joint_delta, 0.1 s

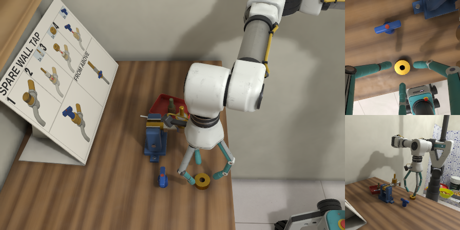R joints 96 16 -93 91 91 -87 -150, 613 43 51, 0 0 -100, -70 -72 0, 54, tips 0 -33 200, 29 17 199, -29 16 200. Torso joints 287. Base. Camera 634 507 777, 6 -67 -74, -100 -5 -4

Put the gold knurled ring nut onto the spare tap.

R496500498502496504503501t500500500i500500500m500500500 B500500500
